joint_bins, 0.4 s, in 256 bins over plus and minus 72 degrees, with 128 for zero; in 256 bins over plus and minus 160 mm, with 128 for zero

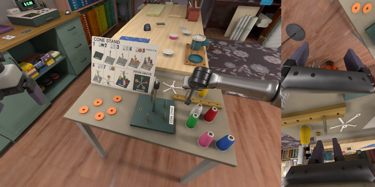R joints 101 61 -112 97 -121 67 79, 606 -452 131, 47 -31 -82, 56 83 0, 25. L joints 118 38 -102 87 112 -97 48, 556 217 335, 0 0 -100, 0 -100 0, 94. Torso joints 576. Base. Head -20 47. Camera 235 -27 606, 64 -23 -73, -34 -94 0

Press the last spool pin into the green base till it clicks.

125 126 127 121 127 125 129 67 128 128 128 128 128 128 128 255 129 128 128 128 128 128
